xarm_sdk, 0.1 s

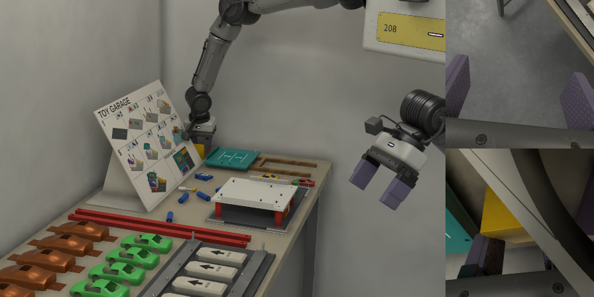R 111 -748 35, -21 -15 -97, 58 -82 0, 37. L 466 198 262, 54 -19 -82, -34 -94 0, 94. Base. Camera 1451 893 724, -62 -72 -31, -76 65 2
right.set_servo_cartesian([111.1, -747.6, 35.1, 179.8, 14.9, 35.1])
right.set_gripper_position(334)
left.set_servo_cartesian([465.6, 197.6, 261.6, -179.8, -34.9, -19.9])
left.set_gripper_position(850)
base.move(0.0, 0.0, 0.0)

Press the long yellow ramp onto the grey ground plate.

right.set_servo_cartesian([110.9, -747.8, 35.0, 179.8, 14.9, 35.1])
right.set_gripper_position(244)
left.set_servo_cartesian([465.6, 197.6, 261.6, -179.7, -34.9, -19.9])
base.move(-0.1, 0.2, 0.0)
